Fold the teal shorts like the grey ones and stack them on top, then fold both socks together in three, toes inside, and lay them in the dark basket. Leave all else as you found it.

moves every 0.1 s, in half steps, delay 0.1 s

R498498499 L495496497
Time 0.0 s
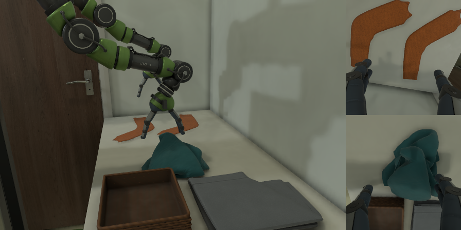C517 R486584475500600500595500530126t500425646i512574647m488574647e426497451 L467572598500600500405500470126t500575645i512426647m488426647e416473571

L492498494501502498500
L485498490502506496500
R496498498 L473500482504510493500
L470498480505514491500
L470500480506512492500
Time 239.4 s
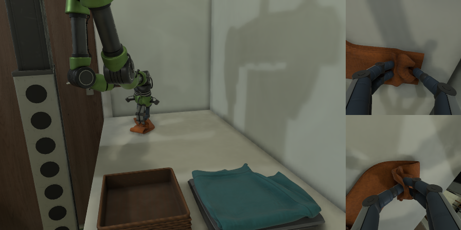C517 R454607578483592466459462417000t500495641i512507644m488507644e444529499 L446613621502600494468506595040t500529645i512472647m488472646e390540549

R502498501506500496500t500512494i500488495m500488495
R503498504506500496500t500508497i500492497m500492497
R503498504507500495500t500497502i500501500m500501500 Li500500499
R504498506506500496500t500490504i500508502m500507502
R502500505509500496500t500488504i500509502m500509502
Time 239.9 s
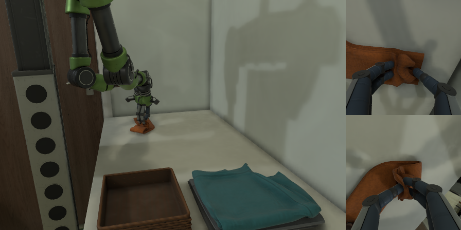C517 R454607579485594470458466416000t500494642i512508645m488508645e444530497 L446613621502600494468506595039t500529645i512473646m488472646e390540549

R502500505509500496500t500486504i500511502m500511502
R503500504512500495500t500493502i500506501m500506501 Li500500501
R503498504512500495500t500494500i500506500m500506500
R503498504513500493500i500503500m500503500
R502498505513500493500t500495500i500505500m500505500
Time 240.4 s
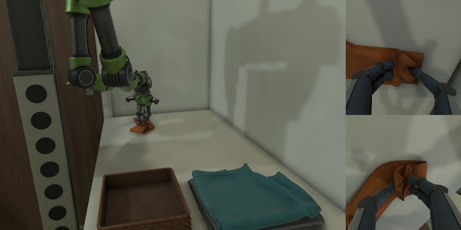C517 R455607581488597477457474414022t500480646i512519647m488519647e443531494 L446613621502600494468506595040t500529645i512472647m488472646e390540549

R504500506513500493500t500497500i500503500m500503500
R504500506513500493500t500495500i500505500m500505500
R504498506514500494500t500497500
R503498504513500493500t500495500i500505500m500505500
R503498504512500495500
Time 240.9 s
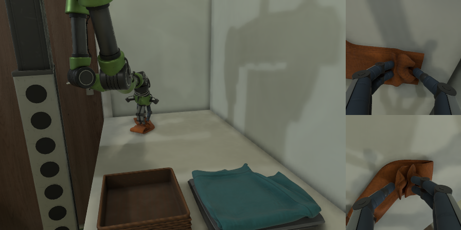C517 R456607583493599487456485412034t500474646i512525647m488525647e442533490 L446613621502600494468506595040t500529645i512472647m488472646e390540549

hold
R500498500505500498500 Li500499500
hold
hold
R499498497500500500500
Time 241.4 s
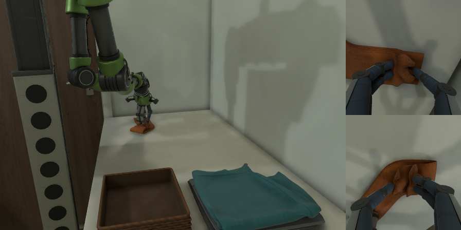C517 R457607583496600491455490411040t500471646i512527647m488527647e442534488 L446613621502600494468506595040t500529645i512472647m488472646e390540549

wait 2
R501502503504500497500
R502504505506498496500 Lt500500499
R501504507509496496500
R501502507509496496500 Li500500499
R501502507512496495500 Lt500500501
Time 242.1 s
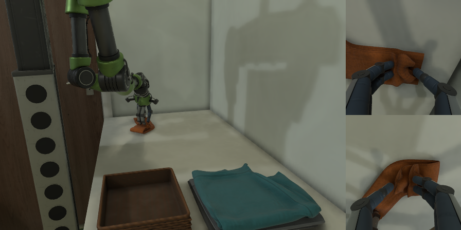C517 R457607584497600494456493410040t500471646i512527647m488527647e442534487 L446613621502600494468506595040t500529645i512472647m488472646e390540549

R501500507512498495500 Lt500501501i500501500
R502500505512498495500 Lt500497500i500503500m500502500
R501500507511500497500 Lt500493498i500507499m500506499
R502500505509500496500 Lt500492498i500507499
R503498508509500496500 Lt500495499i500505499
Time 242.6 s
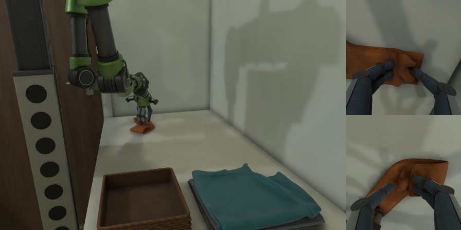C517 R458608587501600502458502409040t500471646i512528647m488527647e441535485 L446613621502600494468506595036t500527645i512474646m488474646e390540549

R504498506509500496500 Lt500499500i500502500m500502500
R504498506511500497500 Lt500501501
R504500506511500497500 Li500500501m500500501
R503498508511500497500 Lt500502501
R504498506509500496500
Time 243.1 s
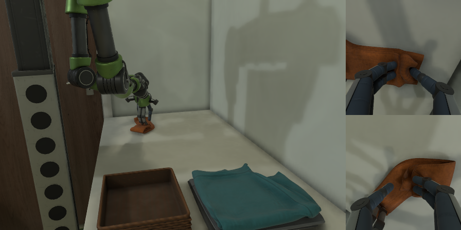C517 R459607589504599509458510410040t500471646i512528647m488527647e441536483 L446613621502600494468506595028t500523644i512478646m488478646e390540549

R502498505509500496500
R502500505507500495500
R503498508506500496500
R503498508506500496500
R503496508508500497500 Lm500499500
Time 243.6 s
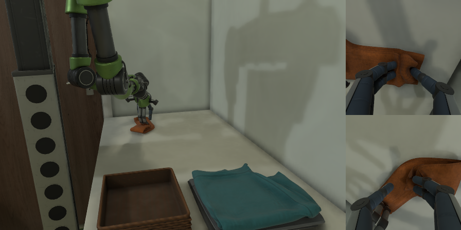C517 R459607591507599515458517411040t500471646i512528647m488527647e441536483 L446613621502600494468506595029t500524645i512478646m488478646e390540549

R504498506508500497500
R504498506508500497500
R504496506508500497500
R504496506508500497500
R503494508506500496500
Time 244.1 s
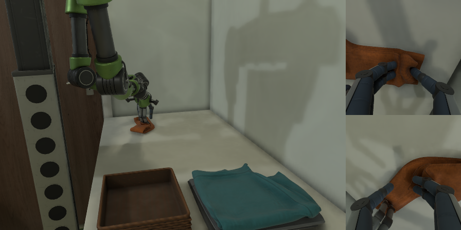C517 R460607593509597521459523412040t500471646i512528647m488527647e441536482 L446613621502600494468506595029t500524645i512478646m488477646e390540549

R503494508506500496500
R501492507506500496500
R500492504508500497500
R501490503
R502490501 Li500499500
